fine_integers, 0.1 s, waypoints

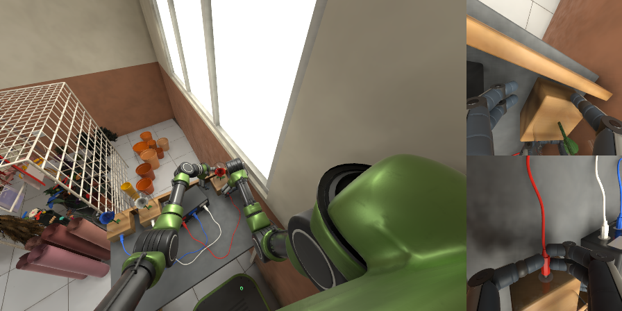R 524 -245 828, -1 47 -88, -9 88 47, 2, tips 0 -8 123, 12 10 130, -12 12 130. L 646 -199 851, -2 -31 -95, 38 -88 28, 81, tips 0 50 145, 12 -48 146, -12 -48 146. Base. Camera 105 -42 1634, 60 -35 -72, -50 -87 0
52417,-24494,82762,-1407,30324,7604,239,0,-844,12324,1152,1021,12955,-1151,1188,13048,64595,-19879,85087,27801,5484,-1138,8063,0,4970,14539,1151,-4796,14638,-1152,-4810,14639,0,0,0

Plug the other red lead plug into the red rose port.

53310,-24544,82762,-1246,30185,7550,0,0,730,11246,1151,-735,11790,-1151,-723,11764,63876,-19928,84687,27862,5469,-1245,8015,0,4900,14532,1151,-4830,14628,-1152,-4844,14628,18,-63,-4
